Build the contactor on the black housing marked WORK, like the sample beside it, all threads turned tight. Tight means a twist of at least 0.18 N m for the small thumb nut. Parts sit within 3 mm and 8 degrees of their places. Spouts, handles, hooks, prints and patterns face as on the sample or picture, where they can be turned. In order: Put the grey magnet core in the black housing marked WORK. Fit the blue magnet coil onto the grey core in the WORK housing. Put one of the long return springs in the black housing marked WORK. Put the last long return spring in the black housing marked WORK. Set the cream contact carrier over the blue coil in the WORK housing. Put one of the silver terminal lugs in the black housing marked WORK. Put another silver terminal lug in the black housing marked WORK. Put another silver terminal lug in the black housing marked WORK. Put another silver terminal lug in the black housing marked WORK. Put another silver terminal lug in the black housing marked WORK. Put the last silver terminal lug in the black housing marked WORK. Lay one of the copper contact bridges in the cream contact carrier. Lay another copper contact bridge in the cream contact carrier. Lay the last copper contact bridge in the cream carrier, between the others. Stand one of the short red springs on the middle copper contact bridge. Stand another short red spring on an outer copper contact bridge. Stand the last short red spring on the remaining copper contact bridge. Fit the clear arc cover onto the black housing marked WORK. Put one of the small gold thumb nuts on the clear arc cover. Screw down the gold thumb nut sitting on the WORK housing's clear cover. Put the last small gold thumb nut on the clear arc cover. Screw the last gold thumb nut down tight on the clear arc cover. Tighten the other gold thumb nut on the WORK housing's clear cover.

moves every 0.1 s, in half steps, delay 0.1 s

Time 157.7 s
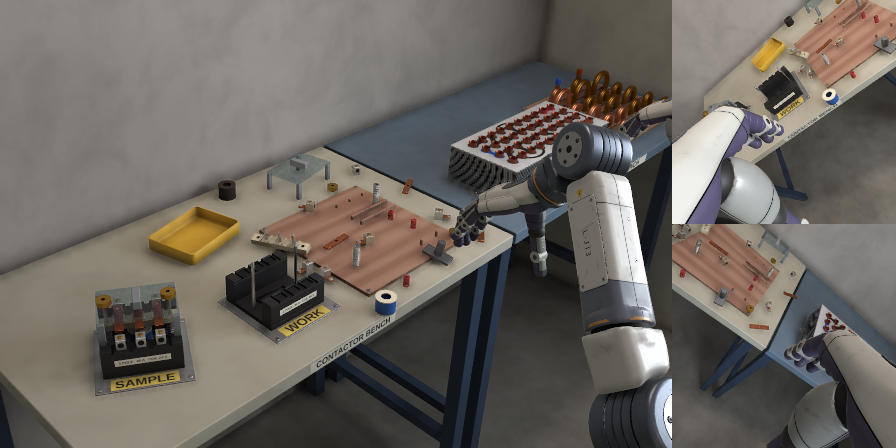C531 R645657570500600500429500570096t515488623i521606624m504606625r487607622l472604602e734643579 L566655490500600500571500430096t515512623i521394624m504394625r487393622l472396602e591658408

hold
B501500503
B505500510
B510500520
B515500531
B519499541
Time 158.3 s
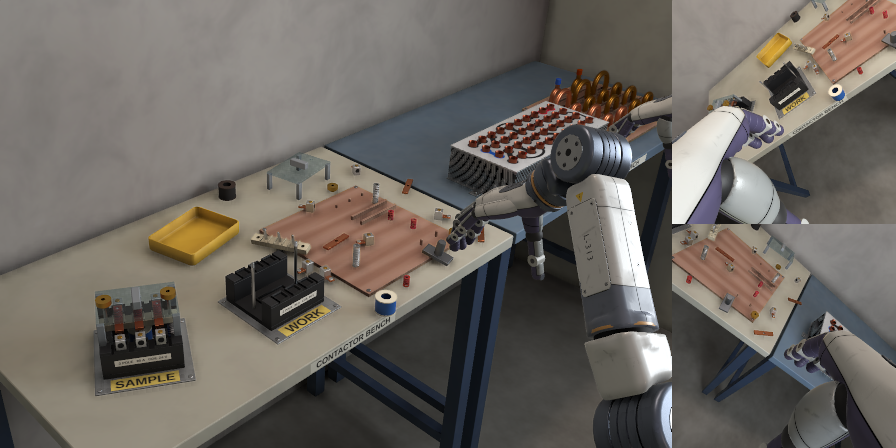C531 R639657569500600500426500567096t515488623i521606624m504606625r487607622l472604602e729643581 L564655486500600500574500433096t515512623i521394624m504394625r487393622l472396602e591658406

B524498550
B528498559
B532497566
B535494571
B538491576
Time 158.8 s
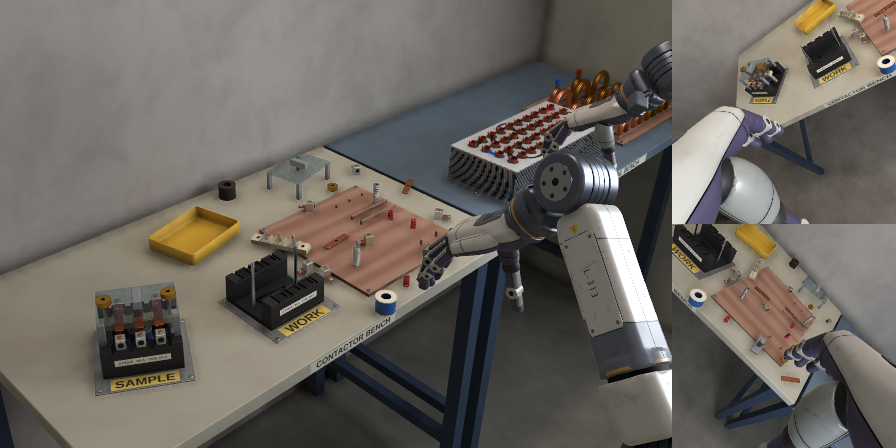C531 R608657560500600500414500551096t515488623i521606624m504606625r487607622l472604602e696643590 L551655464500600500586500449096t515512623i521394624m504394625r487393622l472396602e594658392

B540489580
B541486583
B540483584
B539482584
B536480581
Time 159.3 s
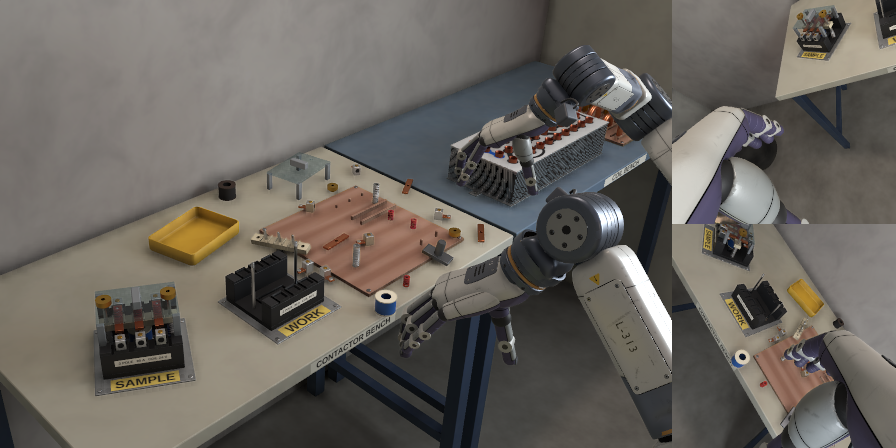C531 R570657543500600500403500524096t515488623i521606624m504606625r487607622l472604602e646643597 L544655434500600500597500476096t515512623i521394624m504394625r487393622l472396602e606658378

B533478577
B530478574
B526479567
B522480560
B518482552
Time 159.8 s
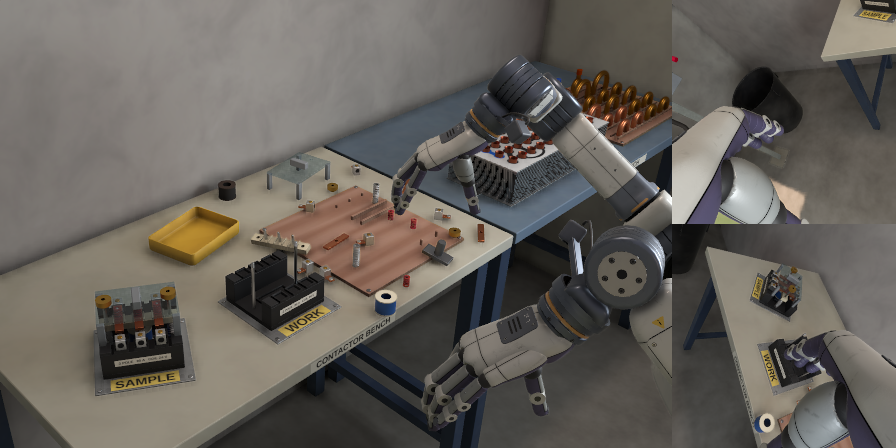C531 R544657522500600500400500497096t515488623i521606624m504606625r487607622l472604602e602643593 L548655410500600500600500503096t515512623i521394624m504394625r487393622l472396602e623658372

B514485544
B510488535
B507491525
B504495514
hold
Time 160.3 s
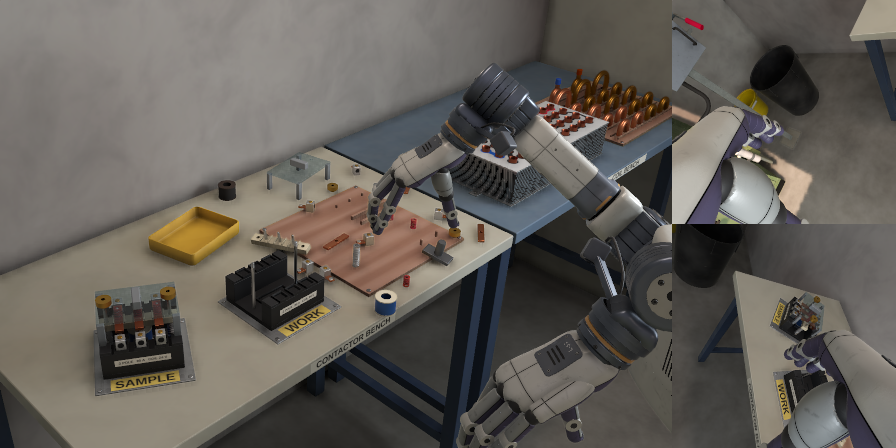C531 R536657510500600500401500483096t515488623i521606624m504606625r487607622l472604602e582643588 L555655400500600500599500517096t515512623i521394624m504394625r487393622l472396602e636658372

hold
hold
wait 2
R500498500 L500498500
R500488500e500488500 L500488500e500488500
R500472500e500472500 L500472500e500472500
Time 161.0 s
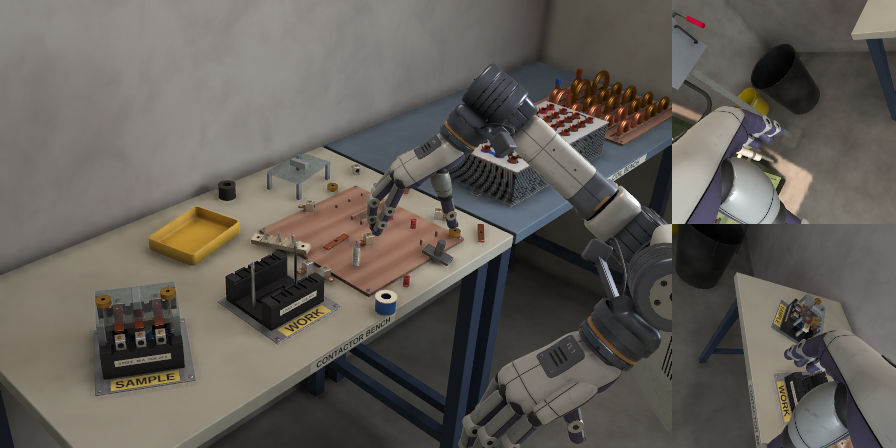C531 R536657510500600500401500483096t515488623i521606624m504606625r487607622l472604602e580643588 L555655400500600500599500517096t515512623i521394624m504394625r487393622l472396602e636658373

R500454500e500456500 L500454500e499456501
R500442500e502448496 L501442501e497448503
R500442500e502448496 L500442500e497448503
R500450500e501452499 L500450500e499452501
R500456500e499456501 L500456500e500454500
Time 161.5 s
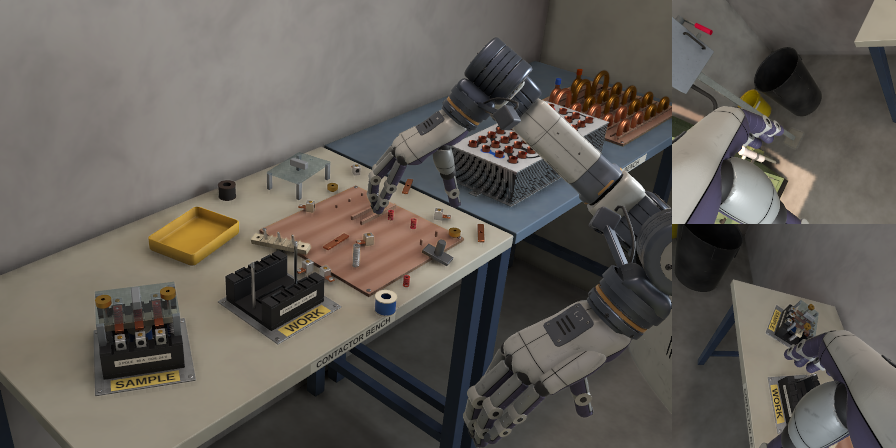C531 R536647510500600500401500483096t515488623i521606624m504606625r487607622l472604602e581633587 L555645400500600500599500517096t515512623i521394624m504394625r487393622l472396602e636648373

R500454500e500454500 L500454500e500454500
R500456500e500454500 L500456500e500454500
R500456500e500454500 L500456500e500456500
R500462500e498458504 L500462500e503458497
R500472500e497466506 L500474500e504466496
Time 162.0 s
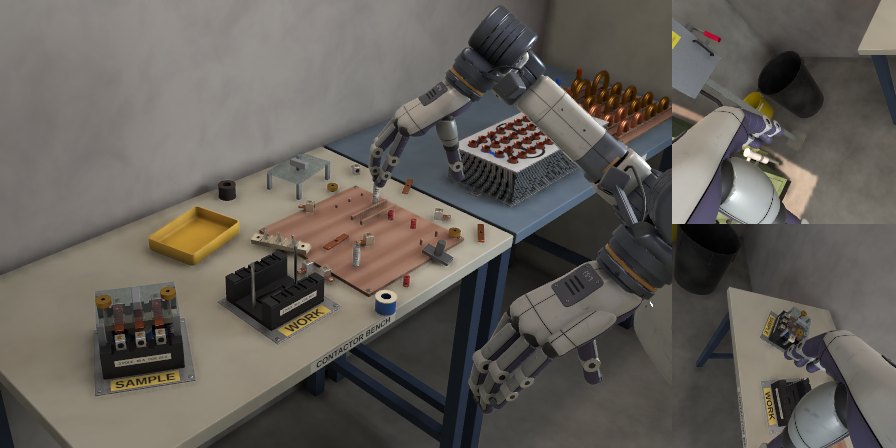C531 R536636510500600500401500483096t515488623i521606624m504606625r487607622l472604602e581622587 L555634400500600500599500517096t515512623i521394624m504394625r487393622l472396602e636637373

hold
R500498500
L499500499
hold
hold
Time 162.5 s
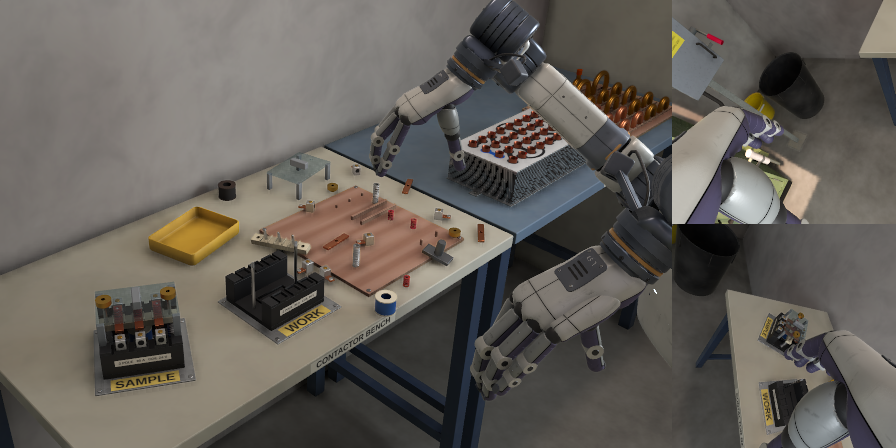C531 R536632510500600500401500483096t515488623i521606624m504606625r487607622l472604602e580618588 L555630400500600500599500517096t515512623i521394624m504394625r487393622l472396602e636633372

hold
hold
R501502499496502498500
R503506494493504496500
R507512490489506494500e501502507
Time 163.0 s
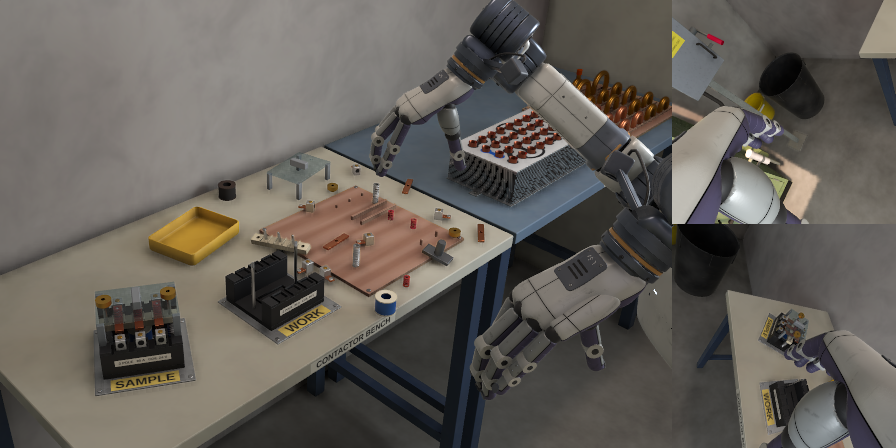C531 R536632510500600499401500484096t515488623i521606624m504606625r487607622l472604602e580618588 L555630400500600500599500517096t515512623i521394624m504394625r487393622l472396602e636633373

R510514488483508491500e503500509
R513518485478512488500e504502513
R519518476469512482500e502508514
R529514461458508476500e502514520
R539504449446504469500e501520527
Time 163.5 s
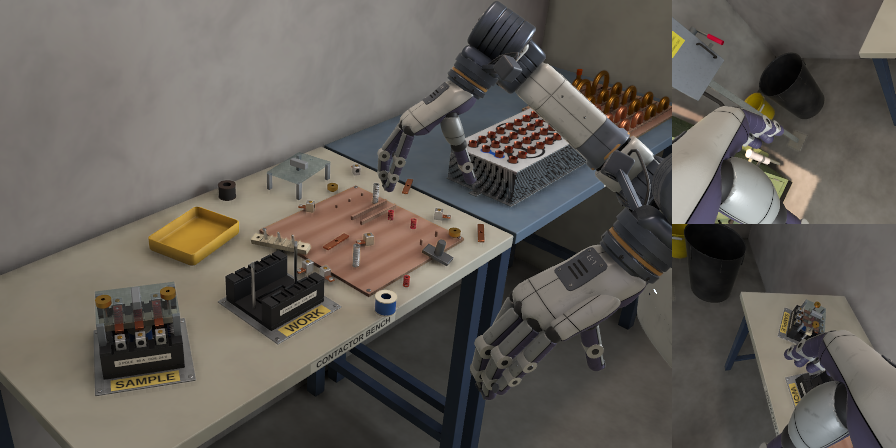C531 R539635506508598484401507491096t515488623i521606624m504606625r487607622l472604602e581619590 L555630400500600500599500517096t515512623i521394624m504394625r487393622l472396602e636633372

R548492443437504460500e501522530
R554478443429508452500e502526534
R558462445424512443500e503530538
R558446450421514434500e506532541
R555428462420518425500e507534543
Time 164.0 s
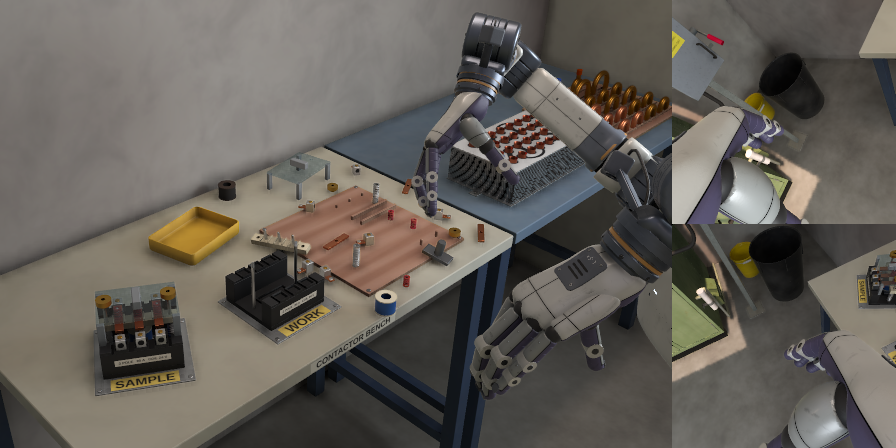C531 R553630489538563432409538485096t515488623i521606624m504606625r487607622l472604602e581624598 L555630400500600500599500517096t515512623i521394624m504394625r487393622l472396602e636633373

R544412477419520415500e509538544
R533396494416522403500e512540547
R514388514415522393500e516542548
R492386535415520385500e519542549
R466394557417520378500e523542547
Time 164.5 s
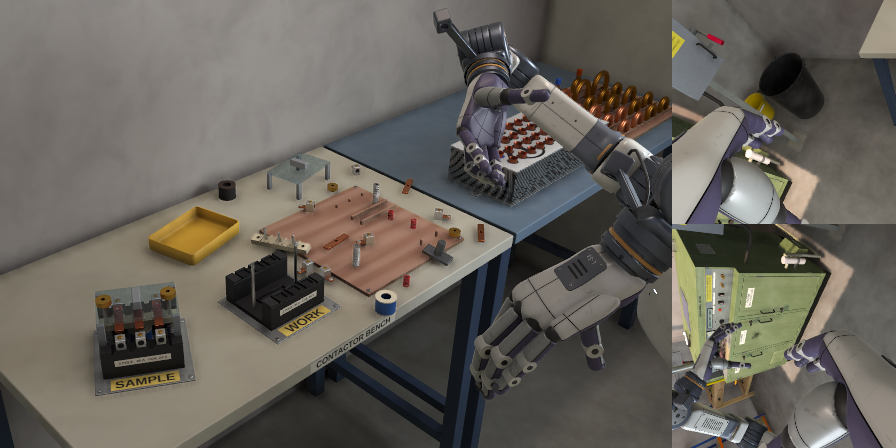C531 R561604486537474411450575457096t515488623i521606624m504606625r487607622l472604602e584632608 L555630400500600500599500517096t515512623i521394624m504394625r487393622l472396602e636633372

R443408576418518374500e524542546
R423430593418516368500e527544546
R408458607418514365500
R400492615418514365500
R397526621418514365500
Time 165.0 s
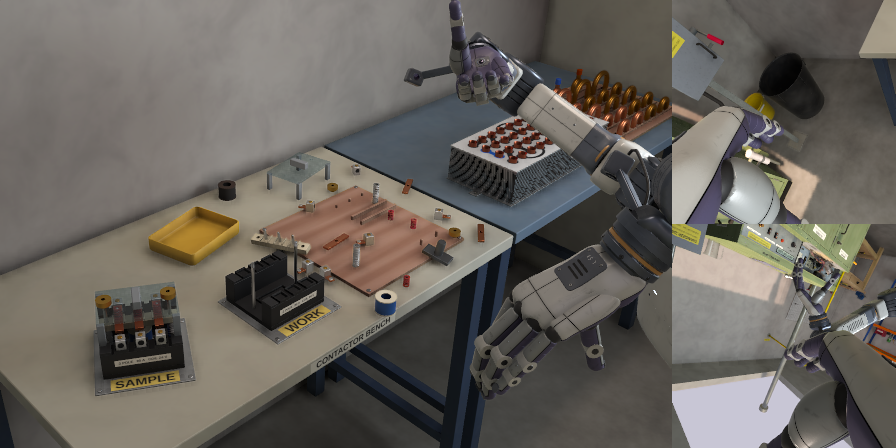C531 R542585508461422451515547413096t515488623i521606624m504606625r487607622l472604602e590642619 L555630400500600500599500517096t515512623i521394624m504394625r487393622l472396602e636633373

R401562619420514367500
R411592618420516369500
R429620612421520374500
R452638604425524381500
R475646596431528387500
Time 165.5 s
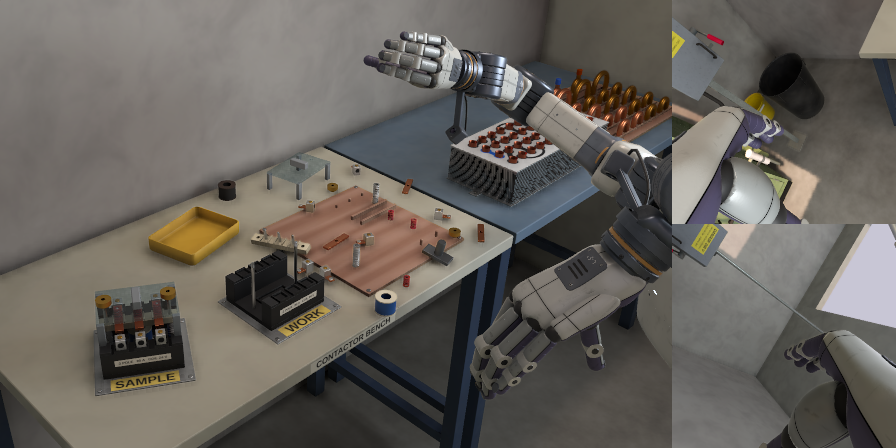C531 R519606537401488496508463407096t515488623i521606624m504606625r487607622l472604602e599651628 L555630400500600500599500517096t515512623i521394624m504394625r487393622l472396602e636633373

R495650588437532394500
R515650580444534401500
R535642569453536410500
R551634562460536414500
R562620554466536421500
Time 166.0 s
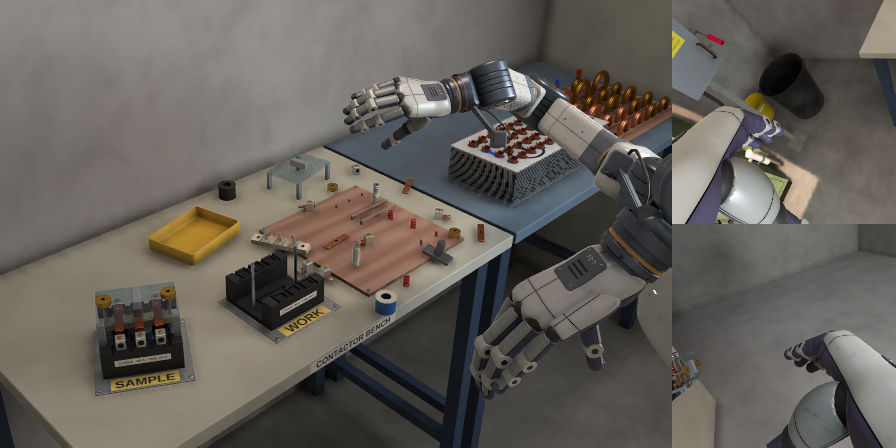C531 R522645557426567507444444440096t515488623i521606624m504606625r487607622l472604602e609657634 L555630400500600500599500517096t515512623i521394624m504394625r487393622l472396602e636633373

R570608547473534429500
R573594538477532436500
R573580533483528442500
R569566528487526449500
R562552524491522456500
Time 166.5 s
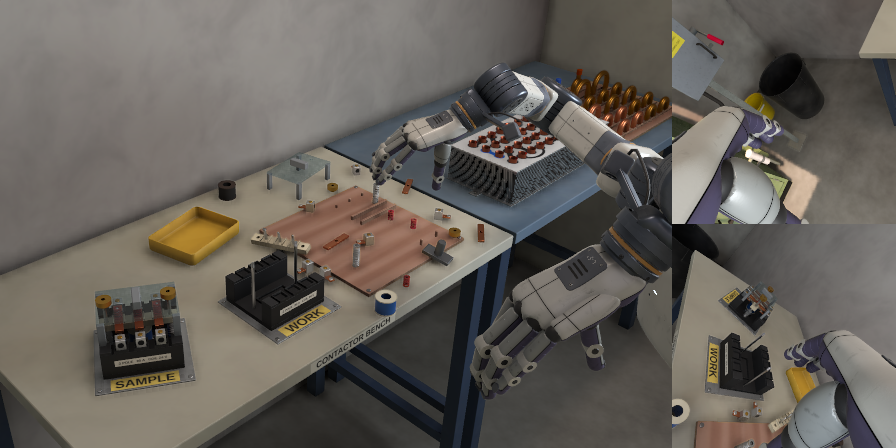C531 R541670567474596503408476469096t515488623i521606624m504606625r487607622l472604602e617660638 L555630400500600500599500517096t515512623i521394624m504394625r487393622l472396602e636633373

R553540518494518464500
R544530514496514473500
R532522511498512480500
R520514506499506487500
hold
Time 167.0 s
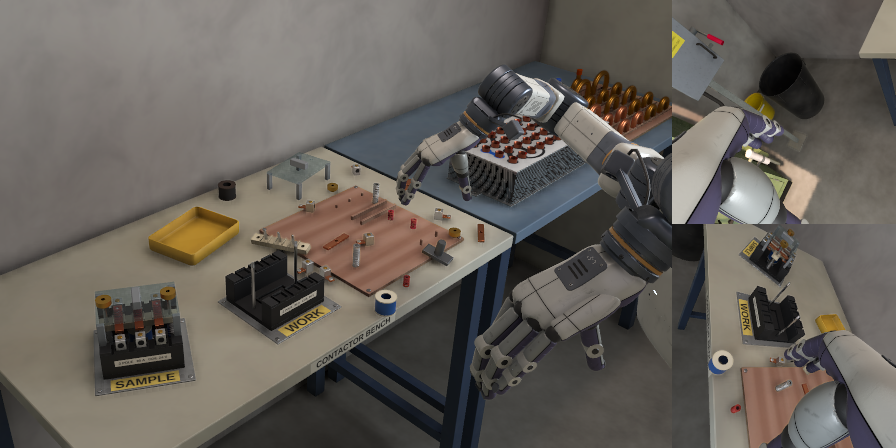C531 R553678571498600500402498482096t515488623i521606624m504606625r487607622l472604602e621662639 L555630400500600500599500517096t515512623i521394624m504394625r487393622l472396602e636633373

R503502500
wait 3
Ri501500500r500495501
Rm501500500r500472499l501485506
Ri502500500m502500500r501440477l505454502
Rr502442452l507437477
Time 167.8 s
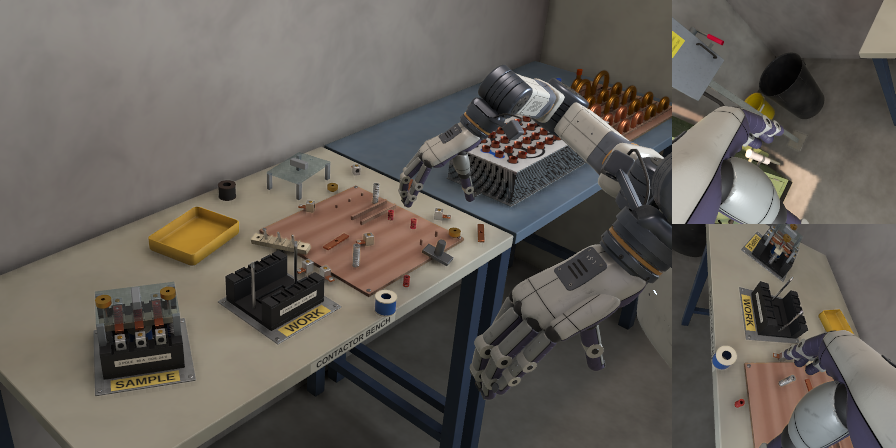C531 R554679571500600500402500482096t515488623i522605624m504606625r487597623l472601604e621662639 L555630400500600500599500517096t515512623i521394624m504394625r487393622l472396602e636633373

Rr505467448l506453454
Rr503492468l504482458
Rr500499492l500499479
Rr500500498l501500496
R500500503500498500500t500509501i501487501m500491500r499500498l501500497
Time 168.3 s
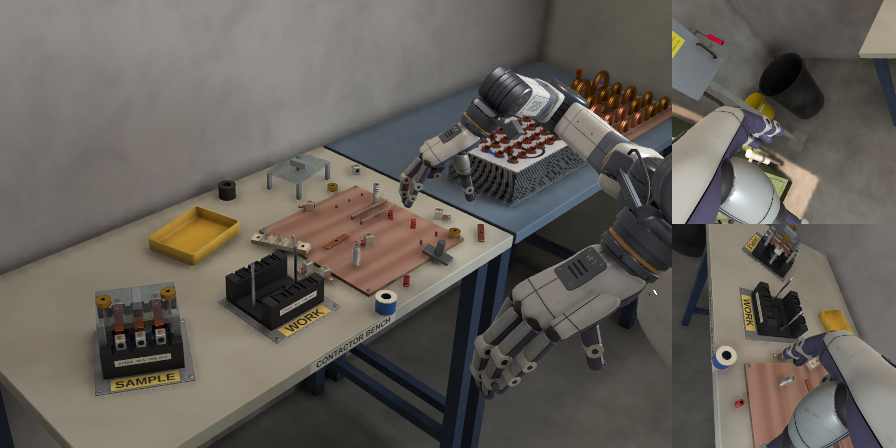C531 R554679571500600500402500482096t515488623i523606624m506606625r491540568l478539562e621662639 L555630400500600500599500517096t515512623i521394624m504394625r487393622l472396602e636633373

R503500509500490500500t500512501i501485501m500488500
R505506514501478501500t500513501i500487500m500488500r500500498l500501498
R509516524503464503500t500512500i500489500m500488500
R512528530504454504500t500513500i500488500m500488500
R512536533504446504500t500512500i500488500m500488500
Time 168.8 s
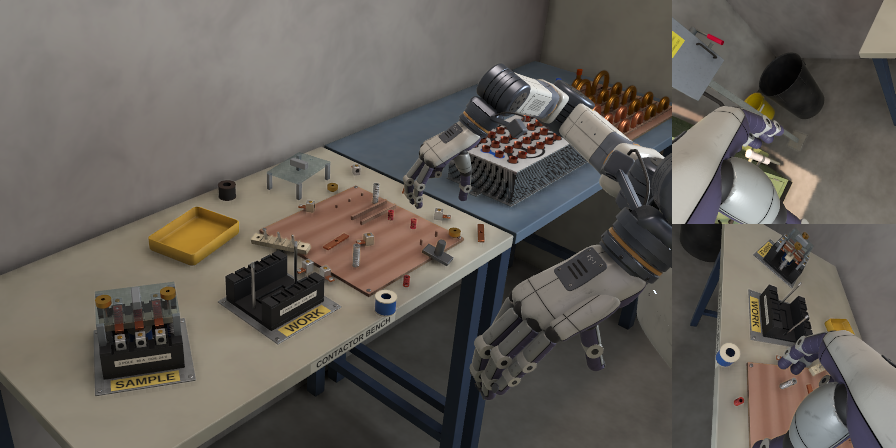C531 R554680573499600501405499470073t515502624i524588625m506592625r490540566l479539560e626663641 L555630400500600500599500517096t515512623i521394624m504394625r487393622l472396602e636633373

R513540531506444503500t500512500i500488500m500488500
R513540531506442503500t500511500i500489500m500488500
R512540530506442503500t500510500i500495500m501488500
R511540531506442503500t500507500i500496500m501495500
R511542531507442502500t500503500m500496500
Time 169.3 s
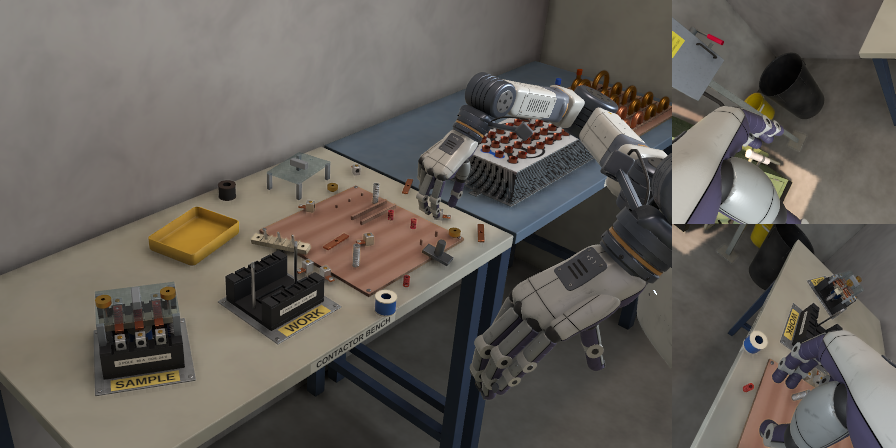C531 R557689581495600504428499431036t515520624i524570625m506573625r490540566l479539560e639666642 L555630400500600500599500517096t515512623i521394624m504394625r487393622l472396602e636633373

R511544531508442500500
R511542529510444502500t501509498i499494499m500494498r500500498l500500498
R511542529510444502500t500501500i500499500m500499500r500501500l501500500
R511542529510442502500i500501500m500501500l500500501
R511544529510442499500r500500501l500500501
